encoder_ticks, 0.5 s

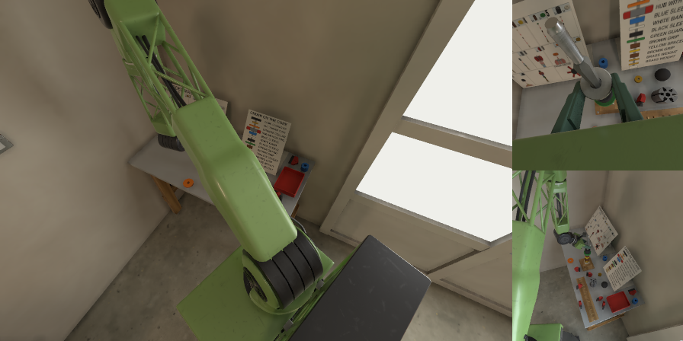R joints 8 55 129 -123 50 5, 724 -247 264, 28 -69 -67, -93 -37 0, 43. Torso joints 873. Base. Camera -8 143 1065, 43 -42 -80, -70 -71 0
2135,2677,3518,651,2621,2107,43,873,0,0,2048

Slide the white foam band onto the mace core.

2135,2711,3511,633,2636,2135,28,873,0,0,2048
